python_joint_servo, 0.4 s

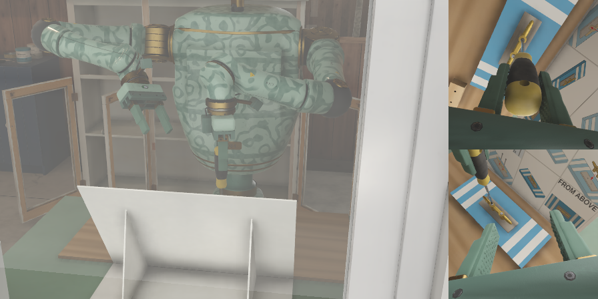R joints 113 65 -112 139 -135 47 -161, 435 -142 292, 55 52 -65, 79 -58 20, 60. L joints 80 11 -67 85 125 -138 -132, 482 27 232, -1 1 -100, 96 28 -1, 32. Torso joints 375. Base. Camera 1629 220 681, -93 -15 -34, -16 99 0
right.servo_j([1.980, 1.128, -1.950, 2.418, -2.357, 0.825, -2.813])
right.gripper.move(0.060)
left.servo_j([1.395, 0.186, -1.178, 1.482, 2.189, -2.416, -2.308])
left.gripper.move(0.032)
torso.move(0.375)
base.move(0.000, 0.000, 0.000)

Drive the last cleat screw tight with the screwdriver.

right.servo_j([1.978, 1.127, -1.951, 2.417, -2.359, 0.823, -2.812])
left.servo_j([1.267, 0.130, -1.010, 1.497, 2.209, -2.672, -3.009])
left.gripper.move(0.023)
